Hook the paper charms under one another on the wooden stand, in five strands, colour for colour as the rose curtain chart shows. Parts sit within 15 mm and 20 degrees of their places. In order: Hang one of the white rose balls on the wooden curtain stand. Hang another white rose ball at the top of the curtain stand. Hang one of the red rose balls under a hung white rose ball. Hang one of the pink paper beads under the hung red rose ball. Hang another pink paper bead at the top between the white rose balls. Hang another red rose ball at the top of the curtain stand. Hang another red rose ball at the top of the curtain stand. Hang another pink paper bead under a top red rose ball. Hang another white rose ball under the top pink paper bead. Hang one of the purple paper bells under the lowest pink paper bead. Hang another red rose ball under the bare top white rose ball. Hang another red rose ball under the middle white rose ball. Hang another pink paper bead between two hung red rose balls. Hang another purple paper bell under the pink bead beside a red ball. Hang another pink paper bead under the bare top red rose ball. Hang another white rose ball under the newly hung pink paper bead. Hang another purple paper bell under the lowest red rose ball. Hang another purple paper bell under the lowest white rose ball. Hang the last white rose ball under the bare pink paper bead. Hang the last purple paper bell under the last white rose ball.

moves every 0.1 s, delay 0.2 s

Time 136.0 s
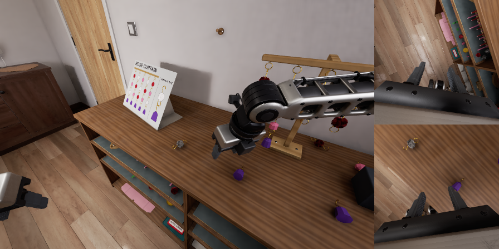C535 R530584326489594532594500534056e604523301 L417584286489594533594500534056e375547212 E481535

B500500575
B500500573
B500500569
B500500563
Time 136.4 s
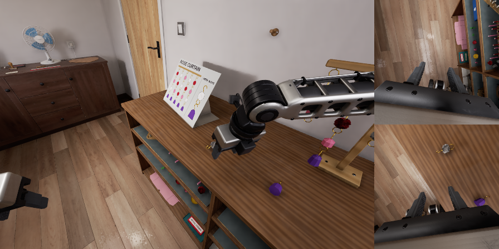C535 R530584326489594532594500534056e604523300 L417584286489594533594500534056e375547212 E481535

B500500558
L501500500 B500500552
R501500500 B500500545
B500500538
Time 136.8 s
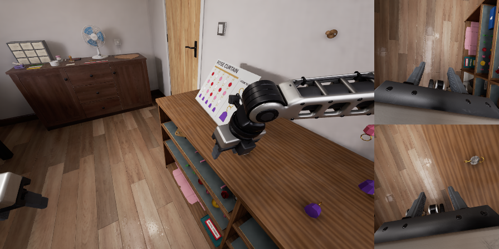C535 R530584326489594532594500534056e606523298 L417584286489594533594500534056e375547216 E481535

B500500531
B500500524
L500500501 B500500516
R501500500 B500500507
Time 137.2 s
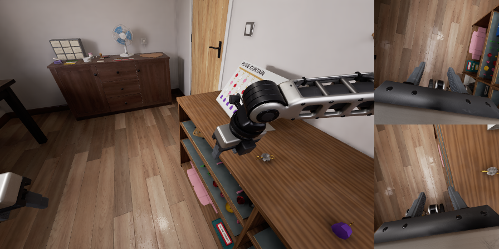C535 R530584326489594532594500534056e607523297 L417584286489594533594500534056e375547216 E481535

hold
hold
hold
hold
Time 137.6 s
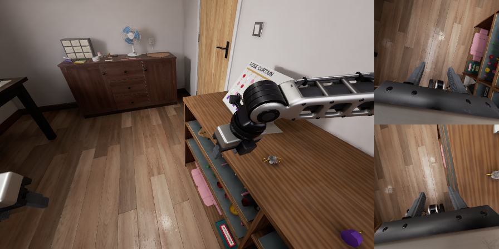C535 R530584326489594532594500534056e607523297 L417584286489594533594500534056e375547216 E481535

B495500500
B483500498
B468500497
B455500496
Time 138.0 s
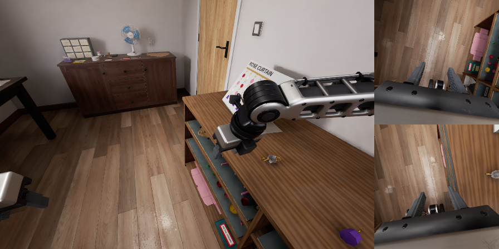C536 R530584326489594532594500533056e607523296 L417584286489594532594500534056e376547216 E481535

B446500495
B443500495
B445500495
B451501495
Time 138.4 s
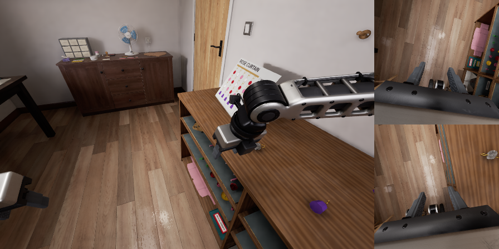C535 R530584326489594532594500534056e606523300 L417584286489594532594500534056e374547219 E481535

B461501496
B475500498
B490500499
B499500492
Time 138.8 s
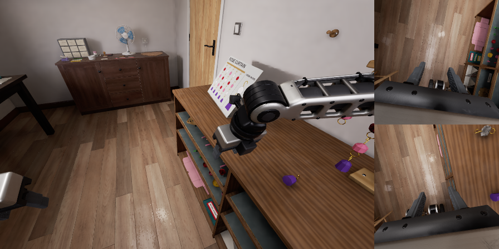C535 R530584326489594533594500534056e607523298 L417584286488594533594500534056e375547217 E481535

B502500479
R501500500 B501500463
L501500500 B500500450
R501500500 L501500501 B499500440
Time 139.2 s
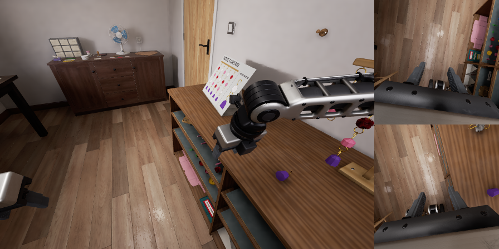C535 R530584326489594532594500534056e606523298 L417584286489594533594500534056e375547214 E481535

B499500434
B499500431
B500500434
B500500440
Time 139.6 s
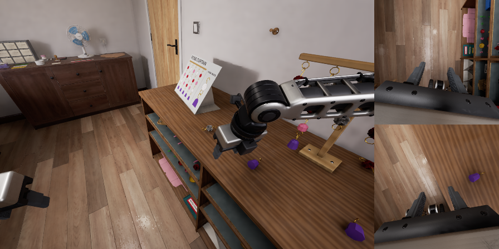C535 R530584326489594532594500534056e607523297 L417584286489594532594500534056e375547217 E481535

B500500450
B500500462
B500500477
R499500500 L499500499
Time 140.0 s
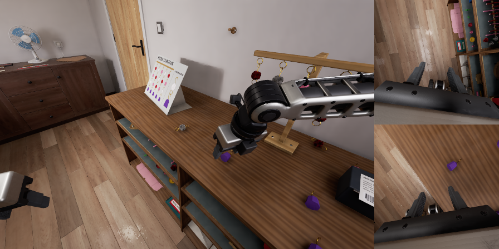C535 R530584326488594532594500534056e607523297 L417584286488594532594500534056e375547217 E481535

hold
hold
hold
hold
